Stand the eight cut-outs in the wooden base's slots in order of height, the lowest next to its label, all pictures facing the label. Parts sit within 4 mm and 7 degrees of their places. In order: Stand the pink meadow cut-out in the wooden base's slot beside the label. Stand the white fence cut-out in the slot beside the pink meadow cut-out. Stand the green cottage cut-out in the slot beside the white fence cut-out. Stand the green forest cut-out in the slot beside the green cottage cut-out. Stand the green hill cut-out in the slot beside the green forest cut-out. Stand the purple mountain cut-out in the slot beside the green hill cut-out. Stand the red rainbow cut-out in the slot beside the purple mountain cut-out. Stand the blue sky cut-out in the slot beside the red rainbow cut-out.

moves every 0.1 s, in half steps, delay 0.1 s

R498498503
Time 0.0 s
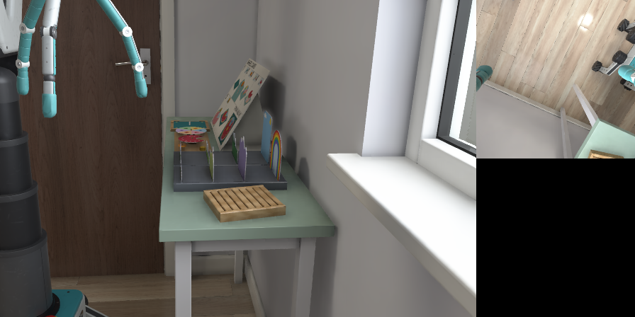C518 R446530405500600500494500600175t500404700i583548700m417548700e355461391

R502502508t500506500i495497500m505497500
R510510518t500512500i490494500m510494500
R513512520t500512500i490494500m510494500
Rt500511500i491495500m509495500
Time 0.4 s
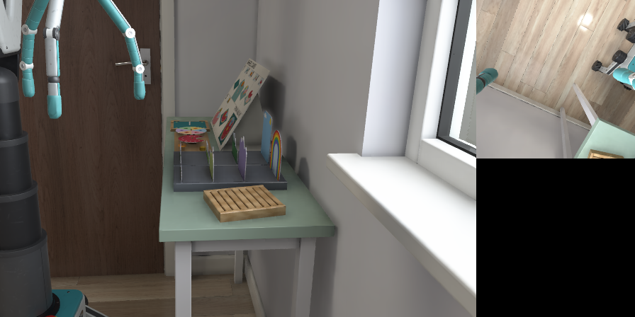C518 R447531406500600500494500600156t500416700i573542700m427542700e357462391

Rt500511500i490495500m510495500
Rt500511500i491495500m509495500
Rt500511500i491495500m509495500
Rt500511500i491494500m509494500
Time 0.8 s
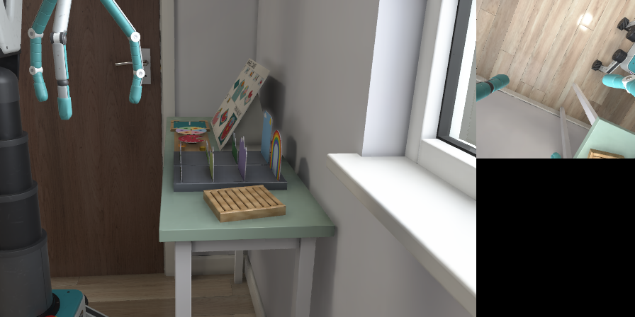C518 R448532407500600500494500600129t500430700i562536700m438536700e357462390

Rt500511500i491494500m509494500
Rt500511500i490494500m510494500
R495494504t500511500i490495500m510495500
Rt500511500i490495500m510495500
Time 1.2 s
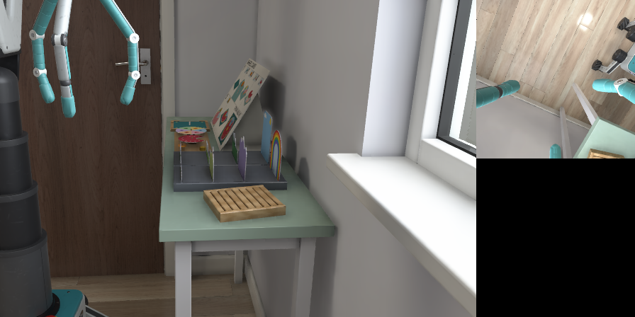C518 R448532407500600500494500600099t500445700i549528700m451528700e357462390

R497494505t500512500i490494500m510494500
R497496505t500512500i490494500m510494500
Rt500512500i490494500m510494500
Rt500512500i489494500m511494500
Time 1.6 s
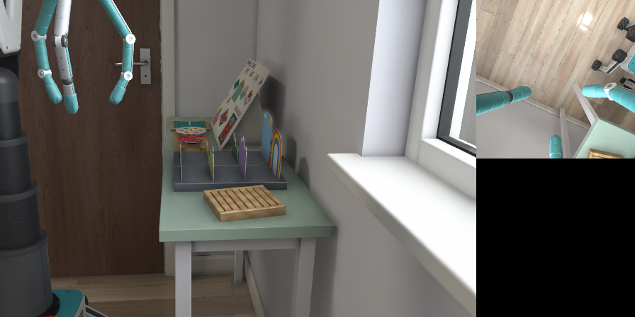C518 R448531407500600500494500600069t500461700i536521700m464521700e357462390

Rt500513500i489494500m511494500
Rt500513500i489494500m511494500
Rt500512500i489494500m511494500
Rt500506500i490494500m510494500
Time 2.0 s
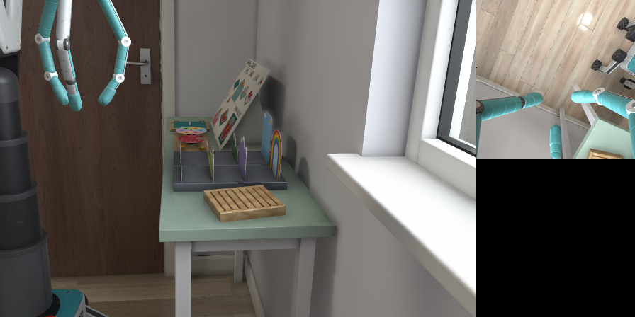C518 R447531407500600500494500600036t500478700i522513700m478513700e357462390

Rt500503500i495497500m505497500
R500498504t500503499i497498499m503498499
R503502509500498500500t500501500i499499500m501499500
R511510519500492500500
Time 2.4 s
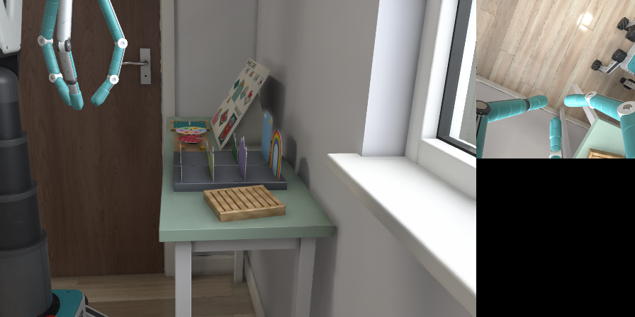C518 R448531408500600500494500600024t500482699i516509699m484509699e357462390

R523522531502488501500
R533532545503482502500
R542542560503476502500
R550552578503470502500
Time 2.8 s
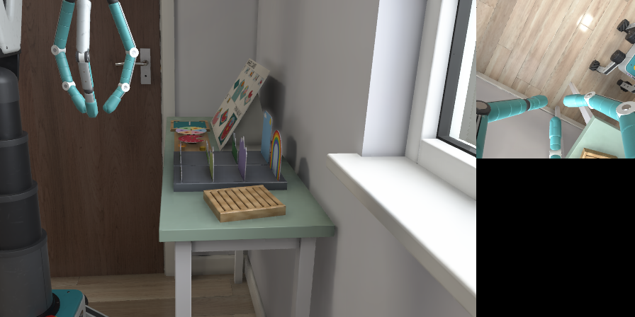C518 R453536414499600501485498599024t500481700i516509700m484509700e364465390

R554560593503464502500
R559566607505460503500
R561570623505456503500e605550518
R560574639505452503500e613550528
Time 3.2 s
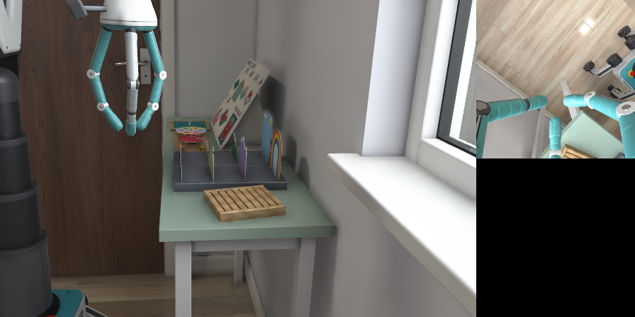C518 R462547430496600504464495593024t500481700i516509700m484509700e380474392

R557572654504448500500e616548537
R551572667503444499500e623548549
R543572676503440499500e624548559
R534570682503438499500e623544568
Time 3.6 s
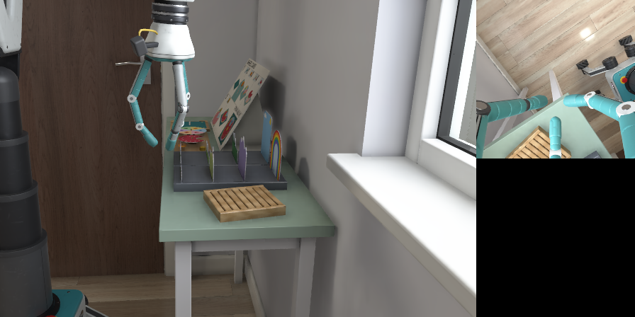C518 R471560457493600504437493577024t500481700i516509700m484509700e402482400

R524566687504438498500e617542576
R513560690502438497500e612542585
R502554687502438494500e605540592
R494548682502438494500e599536600
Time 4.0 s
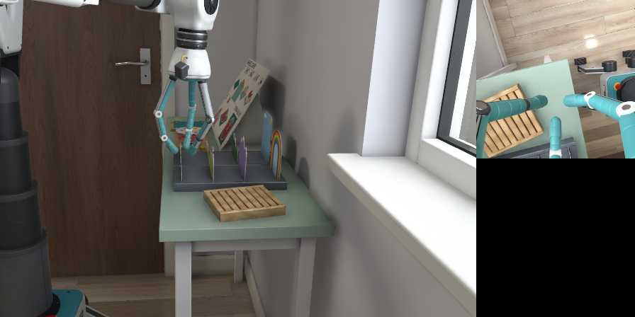C518 R475571487493600502414493550024t500481700i516509700m484509700e422489415

R487544675502440494500e588532600
R479540665502444494500e577526598
R470534652502448494500e568520597
R467528639502452494500e558514590
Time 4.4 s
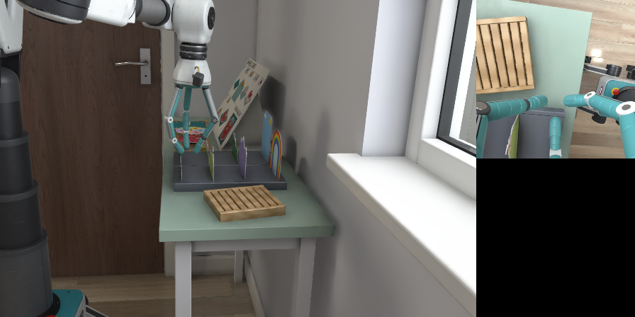C518 R472578515495600501402495519024t500481700i516509700m484509700e437494432

R465522623500456493500e548514584
R467518605500460493500e538514574
R469514587500466496500e529510562
R474512569500474496500e522506550
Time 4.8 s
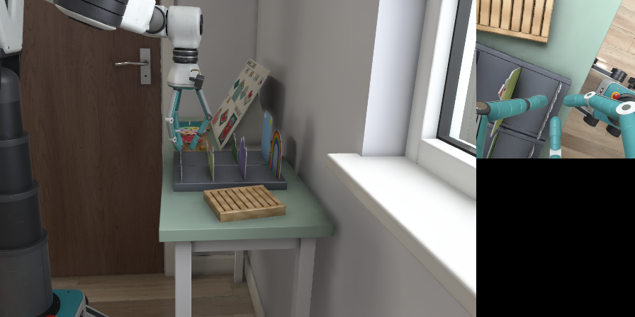C518 R467582533498600500400498495024t500481700i516509700m484509700e444496446

R479508551500482496500e516500534
R485504533501488498500e509502520
hold
hold
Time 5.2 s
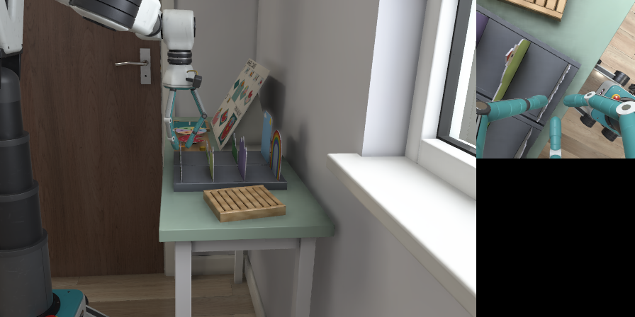C518 R465583540500600500401500487024t500481700i516509700m484509700e447496451

hold
hold
R498516503
R497534505
R497554505498500499500
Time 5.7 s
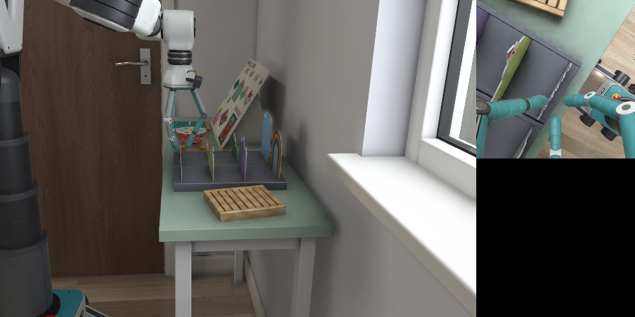C518 R465586540499600500401500486024t500481700i516509700m484509700e446497452

R498564506
R498568503
R498564503
R497550501
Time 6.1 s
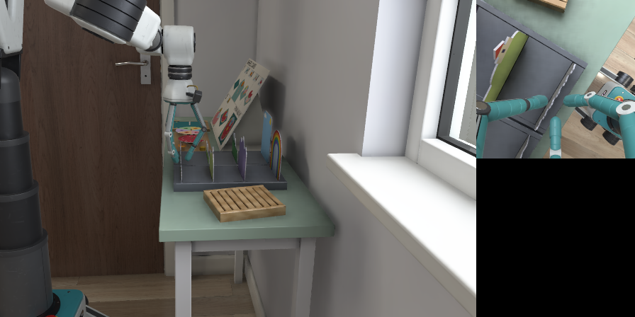C518 R465595541500600499401500486024t500481700i516509700m484509700e445503454

R497534501
R499518502501500498500
hold
hold
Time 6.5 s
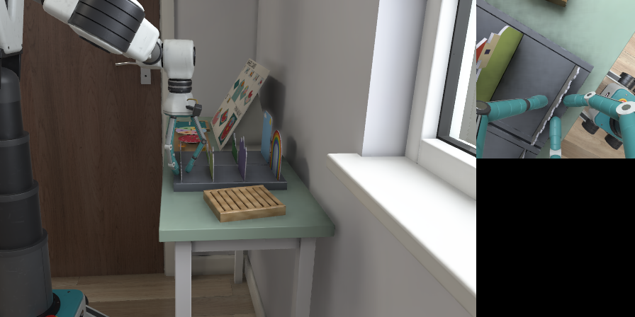C518 R465601541500600500401500486024t500481700i516509700m484509700e444505455

hold
hold
Rt500506500i495497500m505497500
hold
Rt500506500i495497500m505497500
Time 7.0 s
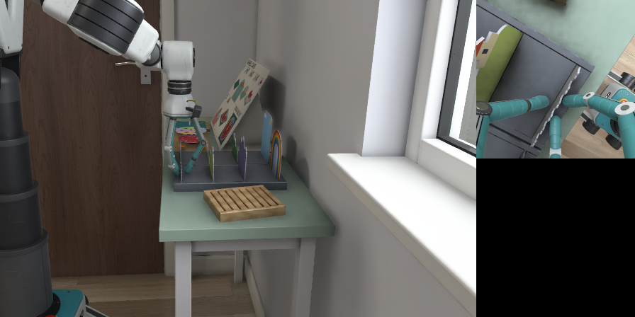C518 R465601541500600500401500486015t500486700i512507700m488507700e444506454

Rt500506500i495497500m505497500
Rt500506500i495497500m505497500
Rt500506500i495497500m505497500
Rt500501499i495497499m505497499
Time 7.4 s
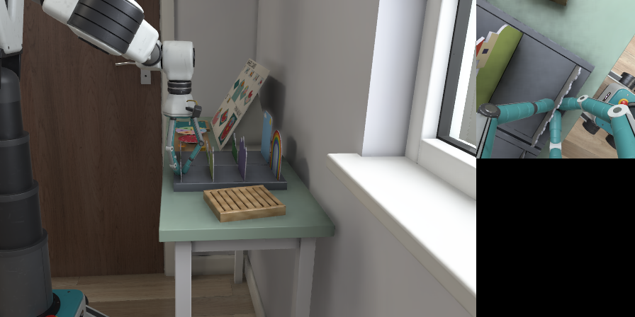C518 R465601541500600500401500486004t500492700i507504700m493504700e444506454

Rt500506498i494496498m506496498
Rt500514494i486491493m514491493
Rt500522490i477486487m523486487
R497492501t500523490i475484486m525484486
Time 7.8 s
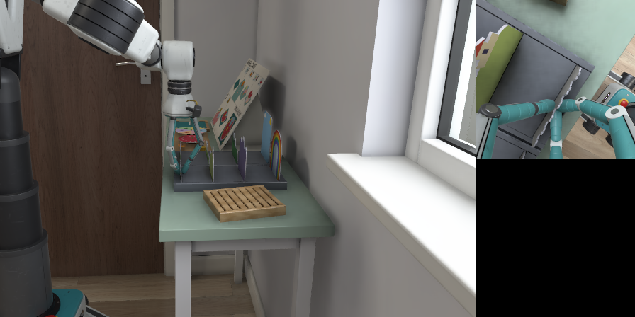C518 R465601541500600500401500487000t500494699i504504699m496504699e444505454

R497484501i476483486
R496472502t500521491m524483486
R498462503
R499448502500506500500
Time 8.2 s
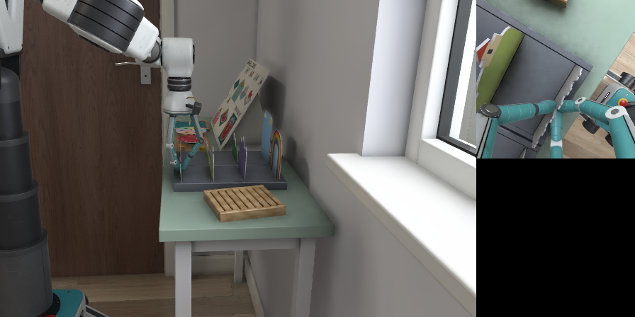C518 R465598541500600500401500486000t500494699i504504699m496503699e445504454

R500432500500514500500
R504416498500530500500
R509400494499550502500
R519398489497568501500i475484486m525484486e506456483
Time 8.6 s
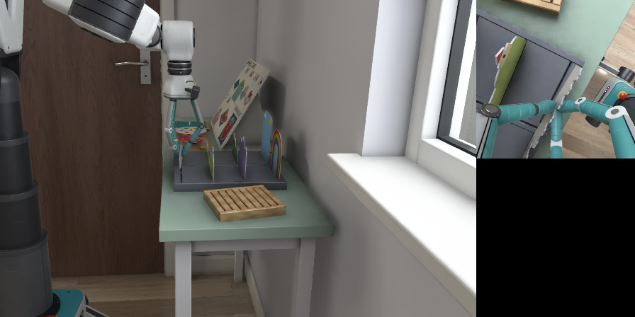C518 R466585540500600500400500501000t500494699i504504699m496503699e446499452

R535406482497584501500e505458482
R549426472498594499500
R563446465497600498500
R572466459497600498500
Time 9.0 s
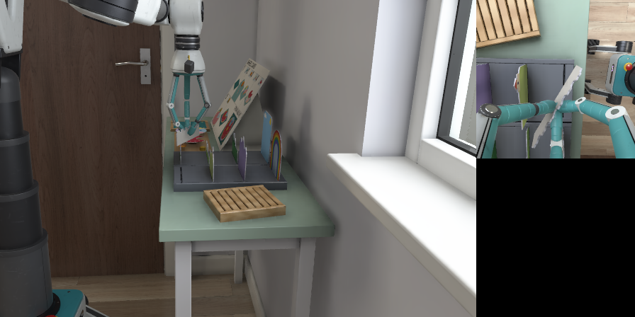C518 R473572536501600499413501550000t500495699i504504699m496504699e446493449

R580480454497600498500
R585492450495600497500
R589502448496602495500
R591512447496602495500
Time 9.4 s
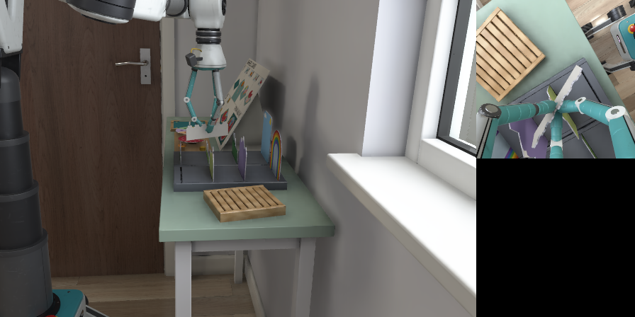C518 R487570528501600497454503589000t500495699i504504699m496504699e446493448

R591518447497602493500e501508506
R591524447495600492500
R591528447497600491500
R586534451497600491500
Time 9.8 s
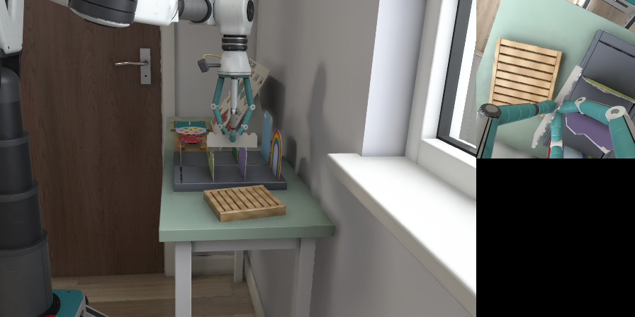C518 R503574518501600494511506599000t500495699i504504699m496504699e446495450

R583540453497600491500
R573546457499600490500
R566552461499600490500e504524531
R554556468499596490500e501528532
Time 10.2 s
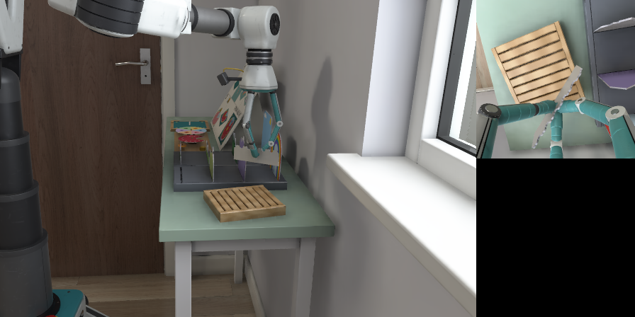C518 R516582511501600493564505577000t500495699i504504699m496504699e447500455

R540562476499590490500e498532532
R524562485501576491500
R513556492500558493500
R504542498500536496500
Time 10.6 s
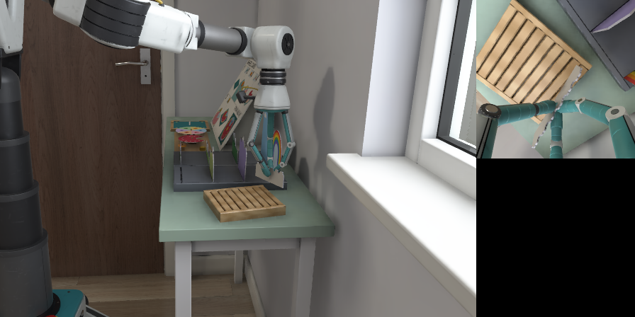C518 R522592507502600492591502541000t500495699i504504699m496504699e446505460

R500524500
hold
R497500501499502497500
hold
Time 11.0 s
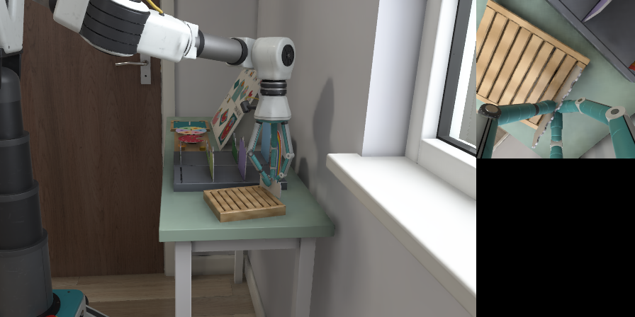C518 R522596507502600492594501533000t500495699i504504699m496504699e446507461

hold
R498496503500500500500
hold
R496498502
R494500501
R496504500500502500500
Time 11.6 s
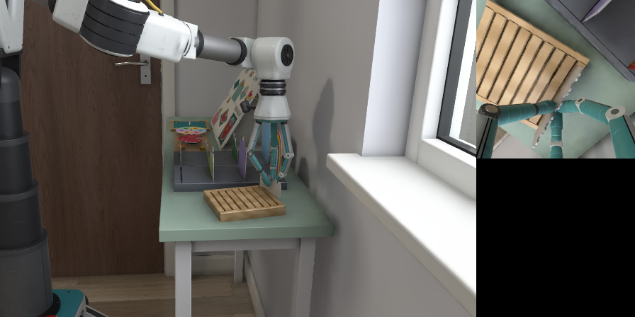C518 R522596507503600492594500533000t500495699i504504699m496504699e446507460

R497508501
R497510501
R498512503
R495510508
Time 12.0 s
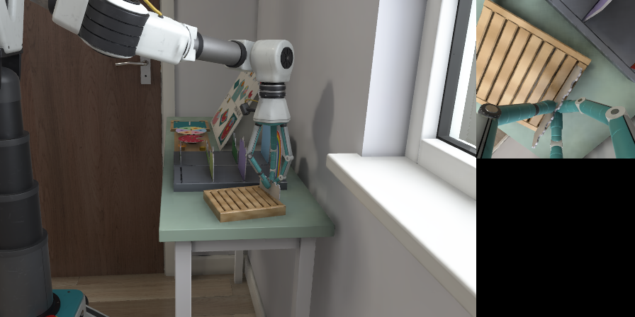C518 R522598507502600492595500532000t500495699i504504699m496504699e446508461

R494508513
R495506508504500500500
R497508501511500502500
R498510496514500504500
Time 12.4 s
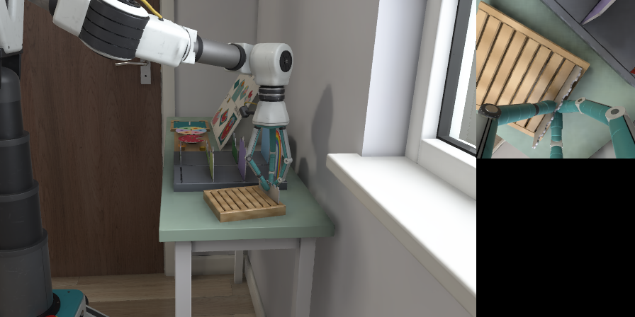C518 R521599508502600494595500532000t500495699i504504699m496504699e445509461

R500510496514500504500
R499508497
R498506499504500500500
hold
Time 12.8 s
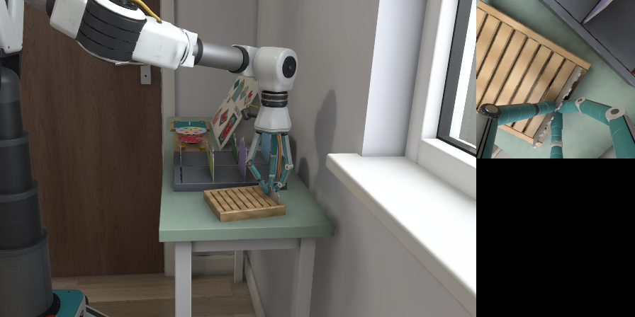C518 R521601508500600500595500532000t500495699i504504699m496504699e444510460

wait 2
Rt500516493i481488490m519488490
Rt500506498i493496497m507496497
Rt500499500i501500500m499500500
Rt500499500i501500500m499500500
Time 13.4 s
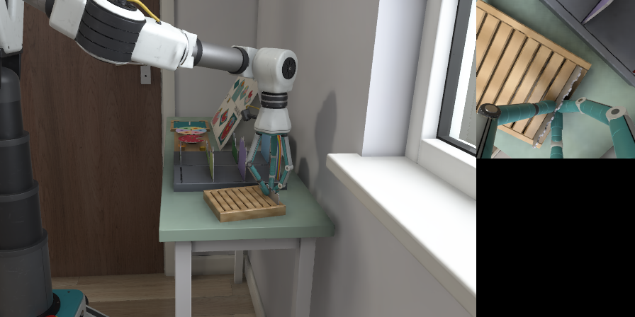C518 R521602508500600500595500532001t500493699i505505699m495505699e444510460

Rt500498500i501500500m499500500
Rt500498500i502501500m498501500
Rt500495500i505502500m495502500
Rt500490500i509504500m491504500
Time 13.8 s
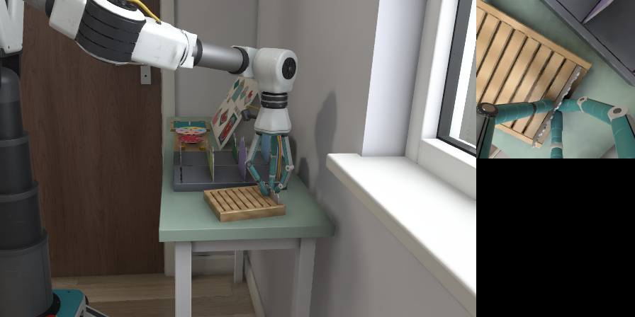C518 R522602507500600500595500532010t500488699i509506699m491506699e444510460

Rt500492500
Ri505502500m495502500
R497494501
R497472501500498500500
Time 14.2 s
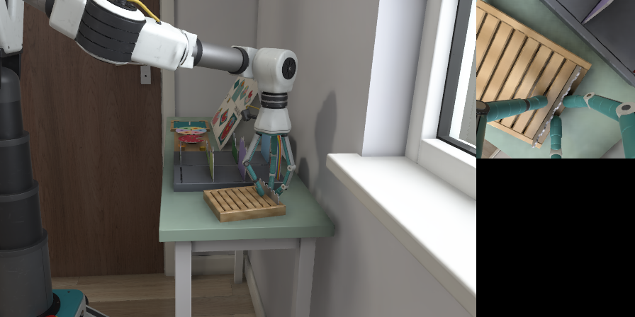C518 R521602507500600500595500532023t500482699i515509699m485509699e444510460

R499446502500496500500
R498416503500486500500
R494396506500472500500e511450472
R488380518500450500500
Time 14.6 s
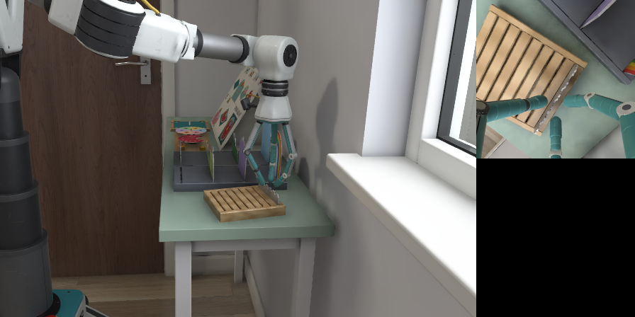C518 R521591508500600501592499539024t500482699i516509699m485509699e445505456

R479374532500430500500
R467388555500412500500
R458410573499404502500
R448440591497398501500
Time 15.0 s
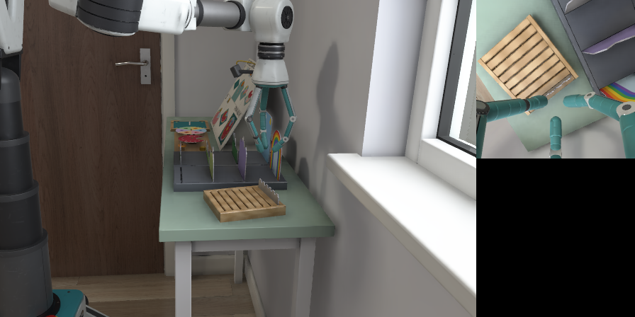C518 R517572515501600501566499575024t500482699i516509699m485509699e447497454

R441462605497396501500e518478535
R434484617499396502500e518486545
R429496623500396500500
R426510629499396502500
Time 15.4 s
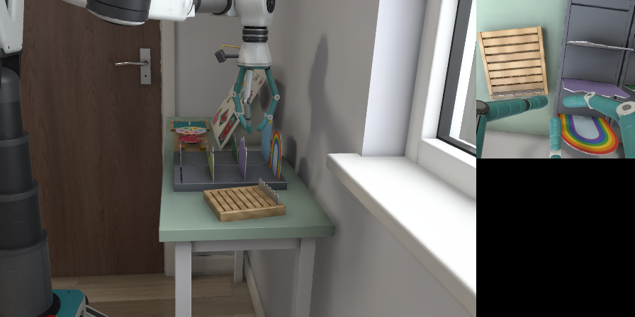C518 R507568533500600500512500599024t500482699i516509699m485509699e450494460

R425518630500396500500
R426526633500396500500
R427532631500396500500
R427536627500396500500
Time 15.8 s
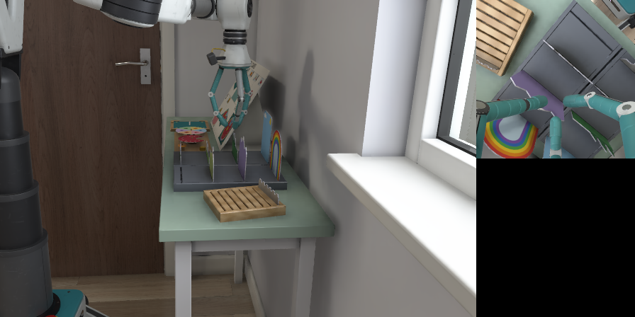C518 R495572554500600500454500589024t500482699i516509699m485509699e453496473

R429540623500396500500e506508587
R433542614500396500500
R440544604500396500500
R448546588500398500500
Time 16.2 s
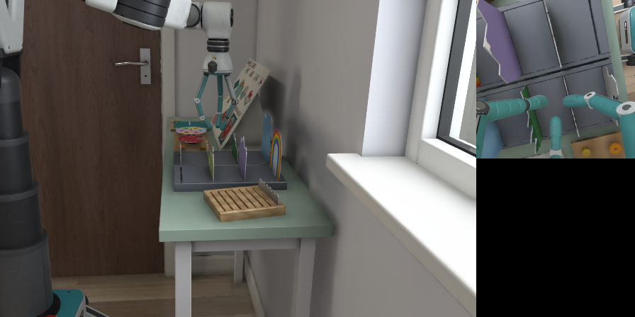C518 R485579574500600500412500548024t500482699i516509699m485509699e453497488

R459548571500400500500
R471546548502412501500
R483546530502426501500
R491544513501452498500
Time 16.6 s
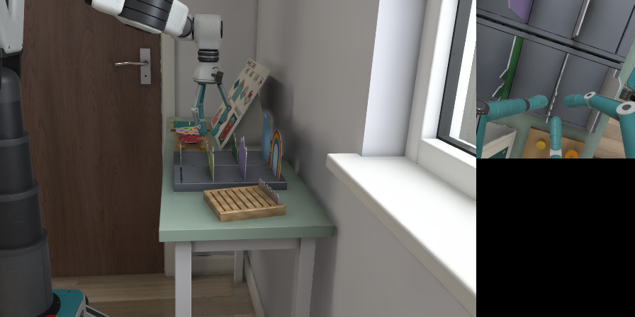C518 R479588583500600500400500498024t500482699i516509699m485509699e452499497

R496544507
R496540502
R497536501500498500500
R499526502
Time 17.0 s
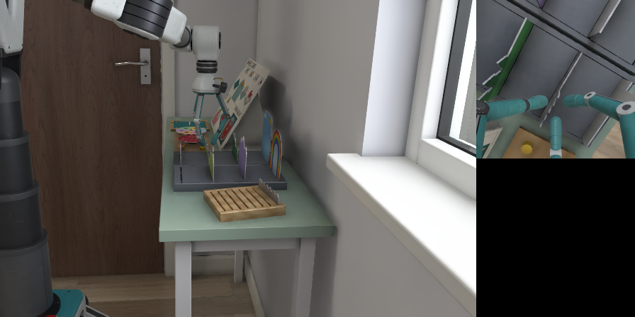C518 R479595583500600500401500487024t500482699i516509699m485509699e451503498

R501518503
R501510503
hold
R499500502
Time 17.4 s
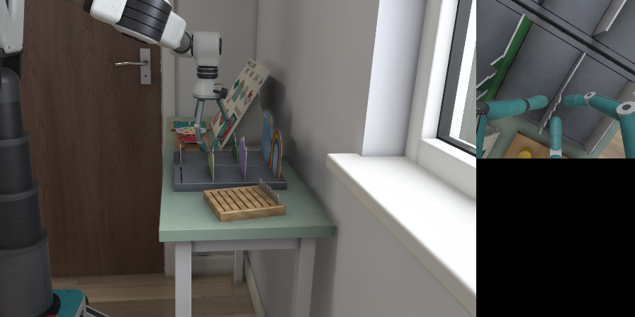C518 R479597584500600500401500487024t500482699i516509699m485509699e450504499

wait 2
Rt500504500i496498500m504498500
hold
Rt500504500i496498500m504498500
Rt500504500i496498500m504497500
